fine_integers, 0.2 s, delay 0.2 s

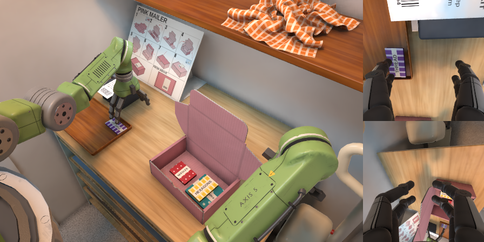R 585 -226 991, 38 23 -90, -93 8 -37, 36, tips 18 -26 147, 18 26 146, -18 26 147, -18 -26 147. L 586 355 850, -1 0 -100, 100 -4 -1, 126, tips 18 74 147, 18 -74 147, -18 -74 147, -18 74 147. Base. Camera 146 -325 1580, 51 48 -71, 68 -73 0
58521,-22609,99063,-18721,19288,-1372,3616,1844,-2600,14680,1843,2616,14646,-1842,2569,14680,-1842,-2587,14677,58565,35524,84990,-22641,-21672,181,12610,1841,7425,14691,1842,-7360,14682,-1842,-7364,14666,-1842,7369,14680,0,0,0

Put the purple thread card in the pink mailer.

58391,-22624,99135,-18721,19284,-1376,3623,1844,-2607,14678,1842,2603,14674,-1842,2590,14675,-1842,-2619,14685,58563,35564,82733,-22665,-21731,34,12610,1841,7355,14682,1842,-7355,14687,-1842,-7359,14671,-1842,7362,14685,2,7,4
